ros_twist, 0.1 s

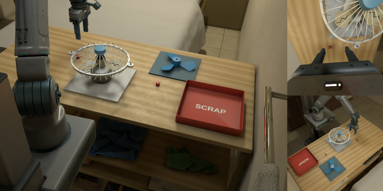R 597 96 173, 1 0 -100, -100 5 -1, 66. Base. Camera -529 -447 816, 76 17 -63, 24 -97 4

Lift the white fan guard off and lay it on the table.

twist: {linear: {x: -0.136, y: -0.166, z: 0.083}, angular: {x: 0.00, y: 0.00, z: 0.00}}
gripper: {position: 0.066}
cmd_vel: {linear: {x: 0.000, y: 0.000}, angular: {z: 0.00}}
